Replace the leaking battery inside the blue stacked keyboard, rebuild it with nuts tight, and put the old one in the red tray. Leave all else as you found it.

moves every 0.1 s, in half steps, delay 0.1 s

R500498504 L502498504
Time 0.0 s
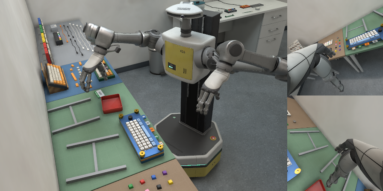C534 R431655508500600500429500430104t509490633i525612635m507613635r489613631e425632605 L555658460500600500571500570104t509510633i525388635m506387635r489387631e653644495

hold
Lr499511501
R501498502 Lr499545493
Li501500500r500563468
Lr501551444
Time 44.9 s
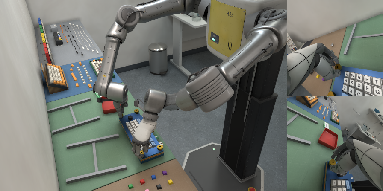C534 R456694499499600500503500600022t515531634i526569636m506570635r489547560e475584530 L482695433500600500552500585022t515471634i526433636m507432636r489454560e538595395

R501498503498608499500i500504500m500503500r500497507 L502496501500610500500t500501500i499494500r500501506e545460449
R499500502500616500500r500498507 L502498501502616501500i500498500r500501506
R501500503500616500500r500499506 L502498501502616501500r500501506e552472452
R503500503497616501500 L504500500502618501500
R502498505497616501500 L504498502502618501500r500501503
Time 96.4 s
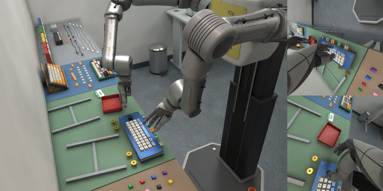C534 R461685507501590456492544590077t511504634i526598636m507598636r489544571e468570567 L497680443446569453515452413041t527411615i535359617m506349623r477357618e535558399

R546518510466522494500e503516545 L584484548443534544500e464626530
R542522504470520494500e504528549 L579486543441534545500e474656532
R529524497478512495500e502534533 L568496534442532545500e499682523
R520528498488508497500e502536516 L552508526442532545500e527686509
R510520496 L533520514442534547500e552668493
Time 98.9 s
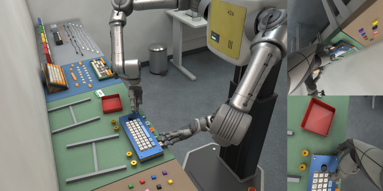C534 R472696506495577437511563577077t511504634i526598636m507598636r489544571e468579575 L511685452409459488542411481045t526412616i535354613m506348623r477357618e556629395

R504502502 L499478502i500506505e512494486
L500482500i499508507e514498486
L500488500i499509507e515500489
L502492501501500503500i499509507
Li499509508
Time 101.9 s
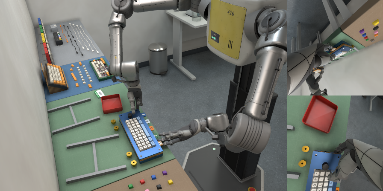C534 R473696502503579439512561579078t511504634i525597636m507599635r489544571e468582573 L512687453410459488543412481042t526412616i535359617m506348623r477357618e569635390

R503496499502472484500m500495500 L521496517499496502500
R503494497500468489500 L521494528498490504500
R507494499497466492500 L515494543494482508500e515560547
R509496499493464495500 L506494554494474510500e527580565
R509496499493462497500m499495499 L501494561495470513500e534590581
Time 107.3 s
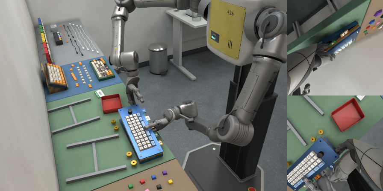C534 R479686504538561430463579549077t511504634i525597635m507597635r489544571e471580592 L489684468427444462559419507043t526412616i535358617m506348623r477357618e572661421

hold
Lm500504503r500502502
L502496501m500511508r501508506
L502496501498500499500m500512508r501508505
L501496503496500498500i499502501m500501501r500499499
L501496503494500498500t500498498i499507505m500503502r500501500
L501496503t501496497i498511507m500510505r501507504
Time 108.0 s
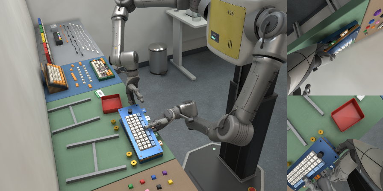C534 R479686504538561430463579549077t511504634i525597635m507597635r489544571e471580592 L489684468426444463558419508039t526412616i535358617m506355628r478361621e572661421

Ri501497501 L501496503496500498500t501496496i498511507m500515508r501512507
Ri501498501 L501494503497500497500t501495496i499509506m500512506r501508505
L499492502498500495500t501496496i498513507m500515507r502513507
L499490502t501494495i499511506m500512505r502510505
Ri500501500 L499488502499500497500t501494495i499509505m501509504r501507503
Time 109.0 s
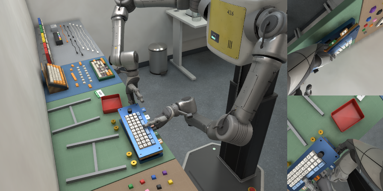C534 R479686504538561430463579549077t511504634i526598636m507597635r489544571e471580592 L488682470421449466550415512035t526413617i534364621m506359630r479366624e571660420

R504498502 L499482502499498497500i498511506r500504502
R501498507 L500480500498500499500i498512507m500502502r500504503
R498498516 L500476500i498513507r500505503
R493498527 L501474498t501498498i498513506m500502501r501506503
R490494535 L503474499i497512506m500502501r501507504
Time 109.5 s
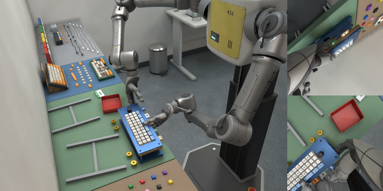C534 R478686505538561430463579549077t511504634i526598635m507597635r489544571e472579593 L487679470420451467547413514034t526414618i534367623m506359631r478366624e570659420

R487484542 L503478499t501496496i497512506
R489474543 L502480501t501495495r501507504
R490474535 L502484501t501494495r501508504
R495478522 L503490499
R500488511
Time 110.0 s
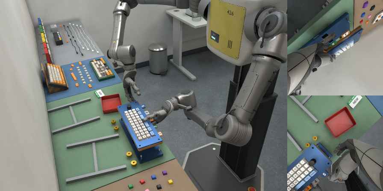C534 R474682515538561430463579549077t511504634i526598635m507597635r489544571e475577604 L487674470420451467547413514033t526415618i534370624m506361632r478368625e569659419

Lt502493494r501507504
Lt502492493r501508504
R503498499
Lt502491493
Lt502491492i498511505
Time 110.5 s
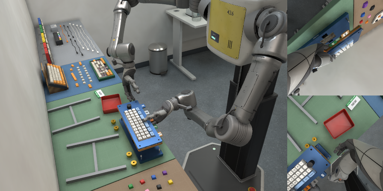C534 R474681517538561430463579549077t511504634i526598635m507597635r489544571e476576605 L487674470420451467548413514033t526415618i533369624m506361632r478368625e569659419

L503494499t502490491r502508504
R503496497 Li498512505
Lt503490491
Lt503489491
R504498500 Lt503489490
hold
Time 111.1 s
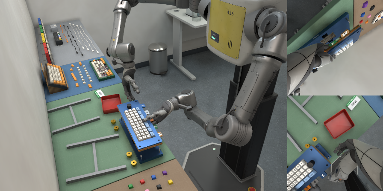C534 R474680516538561430463579549077t511504634i526598635m507597635r489544571e476576605 L487674470420451467548413514032t526414618i533369624m506361632r478369625e569659419

Ri499500501m500499500 Lt503489489i498513506r502509504
Rt499497500i497504501m499486496
Rt498492500i494509500m499463480 Lt503488489i498514506r503509505
Rt498488500i493512499m500457460 Li498514507
Rt499490499i494509499m501469453
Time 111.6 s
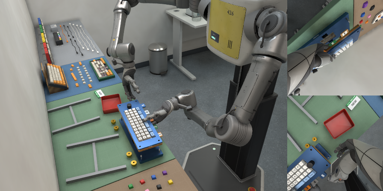C534 R474681516538561430463579549074t510500634i523603636m506578628r489544571e476576605 L487674470420451467548413514032t526414617i533369623m506361632r478369625e569659419

Lt503487488
Rt500498499 Li498515507
Rm500499496 Lt503486487
hold
Li498516507r502510504
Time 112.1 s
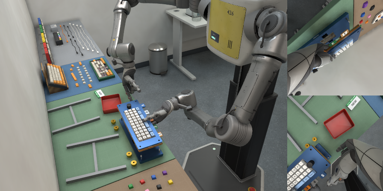C534 R474681516538561430463579549073t509491633i517612634m507547581r489544571e476576605 L487674470420451467548413514032t526414618i533369624m506361632r479369626e569659419

R503498497501496503500t501506501i500492501 L504494495t504486486
R500500496503490508500t501510501i499489501 L507490488t504485486e496492490
R495506491507480516500t502511501i500488501 L510484476t504485485e499488476
R488510487510466523500t502511500i500490499 L515478459499498502500e506484464
R486514481513456531500t502510497i500490495 L522476442i498516507e519480449
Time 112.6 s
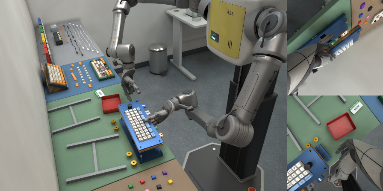C534 R473682516540566436453574547055t511501634i516599635m507547580r489544571e475575603 L488673467420451467547413514032t526414617i533369624m506361632r478369625e569657416

R484514481515452537500t502510494i499490492 L527476429498498504500t504484484i498517507e528472438
R485516479516450539500t503510491i500494494 L533478420m500500499r503510505e533466429
R485516479516448539500t501505495i500495495 L536480413497500503500
R488516476516448539500t501504495i500496496 L535484410t504484483
R494514467515452537500t500502501i500497500e486496423 L535488409t504483483
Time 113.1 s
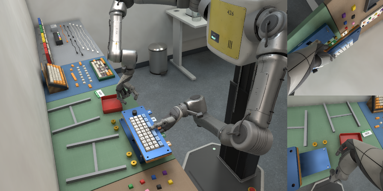C534 R468687512538585464416548525034t514516626i516585626m507547580r489544571e470572588 L496668448420450467547413516032t526414617i533369624m506361631r479369625e577650400

R505512452514456534500t500512499i501489498m500500497r500500498e488502409 L535490409i497517507
R517508433513462531500t500500499i500500499m500501500r500500501 L535490409497498501500t504483483i497518508
R528506421512466529500t499500500i500500499m500500501r500500501 L535490409t504483482
R532502412511468526500t499496498i499506500r500500501 L535488409e545440443
R535502409510468523500 L537490411498500504500t505482482e544436447
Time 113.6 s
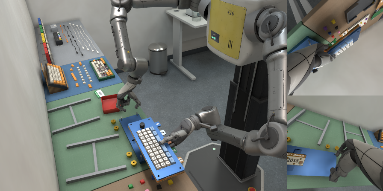C534 R470691497522596486403522496029t514519625i516581624m507547580r489543572e468573566 L504667424419450467547413517032t526413617i533369624m506361631r479369625e591638383

R534502408510468523500 L534488412497500503500i498519508
R532504412510470523500 L532490418t505482481
R533506414508470523500 L528490427
R530512426505476519500 L523490445497500501500
R524520441504484512500 L515490463t505482480i497520508
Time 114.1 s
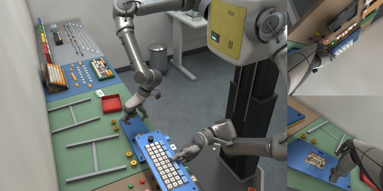C534 R477692474505600498405504470030t514519623i516584624m507547581r489543572e472577538 L512666403420450468547414518032t526413617i533369624m506361631r479369625e604623372

R519530454503490508500 L509492482t505481480
R514536465 L504494495
R512532477
R509522484497500501500 Lt505481479i498520508r503511505
R508512492
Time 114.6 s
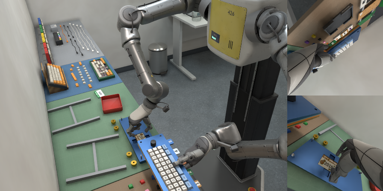C534 R481700463500600501406500465030t514519623i516584624m507547581r489543572e477585525 L514665399419450469547414519032t526413617i533369624m506361631r479369625e607619370

Lt505480479i497521509
hold
R501498503
hold
R501502503
R500508504 Li498522509
R501516507
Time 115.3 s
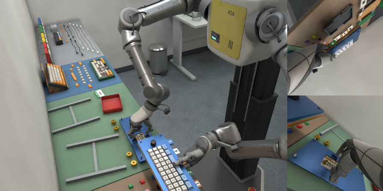C534 R481702462500600500407500465030t514519623i516584624m507547581r489543572e478587524 L514665399419450469547414519032t526413617i533369624m506361631r479369626e607619370

R501518507
R502518505 Lr502511505
R501514503
R501510503 Li497522509
R501508503
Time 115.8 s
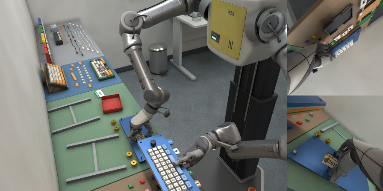C534 R481707463500600500407500464030t514519623i516584624m507547581r489543572e479591524 L514665399419450469547414519032t526413617i533369624m506361631r479369626e607619370

R501508503 Lt505480478i497523509
R501508503
R501506503
hold
Ri500501500
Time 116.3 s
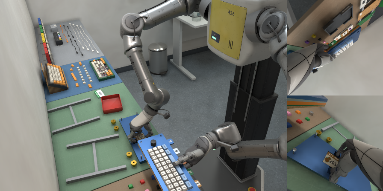C534 R481708463499600500407499464030t514519622i516583624m507547581r489543572e479593523 L514665399419450469547414519032t526413617i533369624m506361631r479369626e607619370

Lr503511505
hold
R503504503t500503500i500498500
Rt501505500i501495500
Li497524508
Rt500498500i501495500
Rt500501500i500498499m500500499r500500499
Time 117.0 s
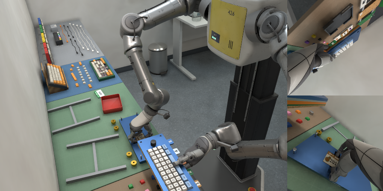C534 R481709463500600500406500465025t515522622i517579624m507547581r489543572e479593524 L514665399419450469547414519032t526414617i533370624m506361631r479369626e607619370

Rt500504499i500496498m500500496r500500497
Rr500500497 Li497523509
R503498503t500505499i500496499m500500496r500500497
R503496503t500505500m500500497r500500497
R501494503t500505500m500500497r500500497 Lt505480479
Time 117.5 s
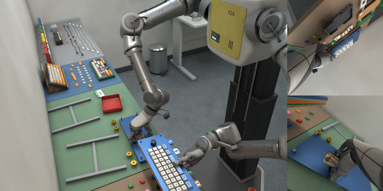C534 R481709463500600500406500465025t515522621i517578623m507547576r489544568e479593524 L514665399419450469547414519032t526413617i533369624m506361631r479369626e607619370

R501490503t500505500i500495499m500500497r500500497 Lr503510505
R501490503
R503490503m500500497r500501497 Li498524509
R503488503
R501488503
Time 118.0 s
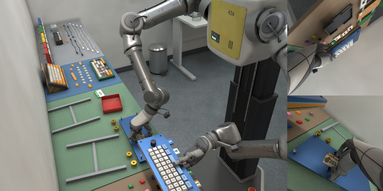C534 R481707463500600500407500464024t515522622i517577623m507547572r489544564e479592524 L514665399419450469547414519032t526413617i533370624m506361631r479369626e607619370

R500488504t501505499i501495499m500501499r500501499
R500490506
R498494510
R498500510
R498504510
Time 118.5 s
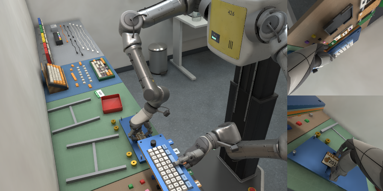C534 R481705463500600500406500465024t515522622i517577623m507548570r489545562e478590524 L514665399419450469547414519032t526414617i533370624m506361631r479369626e607619370

R500506506 Li497524510
R500502506 Lt505480478
Rt500505499i500497500
R501498503t500505499i500497500 Li497524509r502510504
Rt500504500i500497500
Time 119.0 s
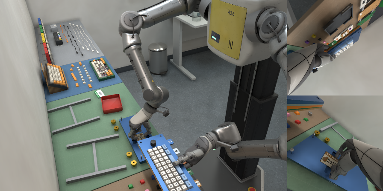C534 R480706464500600500406500465017t516527622i518572622m507548570r489545562e478591525 L514665399419450469547414519032t526414618i533370625m506361631r479369626e607619370

Rt500501501i500500502m500499511r500498510
Rt500503501i500498502
Rt500504501i500496501r500499507
Rt501505500i501494500 L501498503500500500500i497524508
Rt501505500i501494500
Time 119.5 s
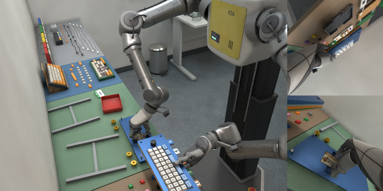C534 R480706464500600500407500465010t517532622i518569624m507547580r489543571e478591525 L514665399419450469547414519032t526414618i533370625m506361631r479369625e607619370

Rt501505500i501494500 Li497523508
Rt501505500i500494500 Lr502509505
Rt501505500i500494500
Rt501505500i501494499 Lt505480478
R501496503t500499500i500503499 Li497523508
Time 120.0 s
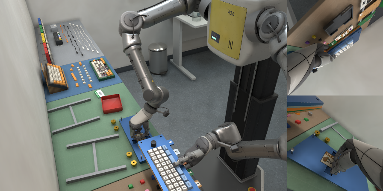C534 R480706464500600500407500465000t518540622i519560625m507547580r489543571e478591525 L514666399419450469546413519032t526414618i533370625m506361631r479369626e607619370

R503488497t499494500i499509500 Lt505480479
R505480493t498490500i498512500 Lr502509504
Rt498489500i498511500 Li497522508
Rt498489500i498511500
Rt498489500i498511500
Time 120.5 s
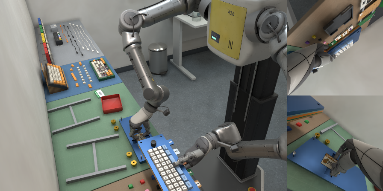C534 R481704463500600500407500465010t517532622i518570624m507547581r489543571e478589524 L514666399419450469546413519032t526414618i533370624m506361631r479370626e607619370

Rt498490500i499510500
Lt505480480
hold
hold
Lr502508503
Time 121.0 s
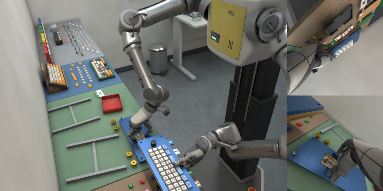C534 R481704463500600500407500465030t514519622i516583624m507547581r489543571e478589524 L514666399419450469546413519032t526414618i533370624m506361631r479370626e607619370

R500496504
R500498506
Lt505480479
hold
hold
R504502502 Lt505480478
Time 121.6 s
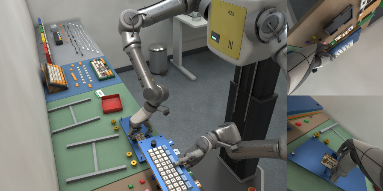C534 R481704463500600500407500465030t514519622i516583624m507547581r489543571e478589524 L514666399419450469546413519032t526414618i533370624m506361631r479369625e607619370

R504510500 Lr503508505
R504512500
R502510501
R501508503 Lt505480478
R500510504 Lt505479477r502509504
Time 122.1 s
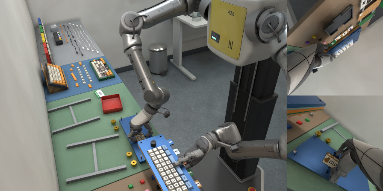C534 R481707463500600500407500465030t514519622i516583624m507547581r489543571e479591524 L514666399419450469546413519032t526414617i533370624m506361631r479369626e607619370

R503508503
R503508503
hold
hold
Rt500498501
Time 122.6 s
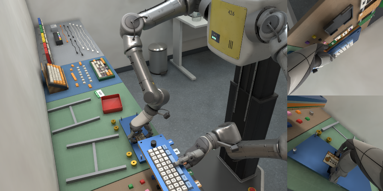C534 R481708463500600500407500464029t515519622i516583624m507547581r489543571e479593524 L514666399419450469546413519032t526413617i533370624m506361631r479369626e607619370

Lt505480478
Rt500502500i500499500 Lr502509504
Rt501504500i501495500 Li497523509
hold
Rt500503500i500495500
Rt500501500i500498499m500500499
Rt500504499i500495498m500500497r500500497
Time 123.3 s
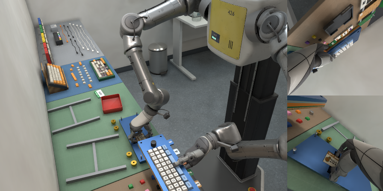C534 R481709463500600500406500465025t515522622i517579624m507547581r489543571e479593524 L514666399419450469546413519032t526413617i533369624m506361631r479369626e607619370

Rt500504499m500500496
R501498503t500505500i501495499r500500497
R501496503t500505500m500500497r500500497 Lt505480479
R501494503m500500497r500500497
R501492503t500505499m500500497r500500497
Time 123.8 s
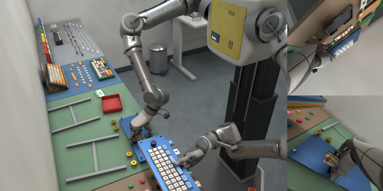C534 R481709463500600500407500465024t515522622i517578623m507547576r489543567e479593524 L514666399419450469546413519032t526414617i533369624m506361631r479369626e607619370

R503490503t500505499i500495499m500500497r500501497
R503490503
R501488503t500505499m500500497r500501498
R501488503
R500488504m500501498r500501499
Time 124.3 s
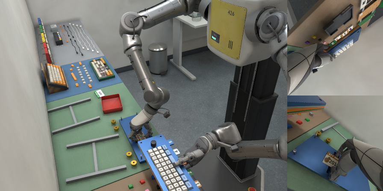C534 R481707463500600500407500465024t515523622i517578623m507547572r489544563e479591524 L514666399419450469546413519032t526414617i533370624m506361631r479369626e607619370

R500488506
R499492508
R499498508 Li498524509
R501502509
R501504507 Lr501509504
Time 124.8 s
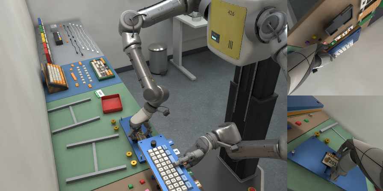C534 R481705464500600500406500465024t515523622i517578623m507548570r489545562e478590525 L514666399419450469546413519032t526414617i533370624m506361631r479369626e607619370

hold
R501500503
hold
hold
R503498503t500504499i500496499 Li497524509
